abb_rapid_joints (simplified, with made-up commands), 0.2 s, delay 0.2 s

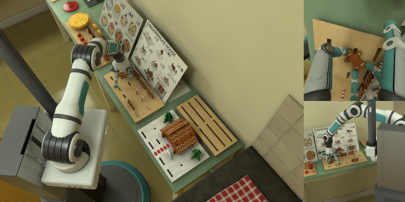R joints -84 71 66 0 42 87, 123 650 36, 0 0 -100, 100 -4 0, 65, tips 0 -39 145, 102 -33 138, 25 33 146, -24 34 146, -102 -33 138. Torso joints 865. Base. Camera 463 -302 1370, -9 50 -86, 99 9 -6
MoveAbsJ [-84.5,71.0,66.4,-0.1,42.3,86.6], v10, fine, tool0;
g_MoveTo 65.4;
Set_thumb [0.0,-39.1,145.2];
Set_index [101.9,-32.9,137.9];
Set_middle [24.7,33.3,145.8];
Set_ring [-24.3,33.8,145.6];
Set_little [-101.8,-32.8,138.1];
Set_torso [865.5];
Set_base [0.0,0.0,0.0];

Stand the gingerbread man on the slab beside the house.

MoveAbsJ [-85.1,69.2,70.4,-0.1,40.1,77.4], v80, fine, tool0;
g_MoveTo 48.3;
Set_thumb [0.0,-33.4,143.9];
Set_index [93.6,-30.2,142.7];
Set_middle [20.8,28.8,144.8];
Set_ring [-20.7,28.6,144.4];
Set_little [-93.7,-30.3,143.2];
Set_base [-0.1,0.1,0.0];
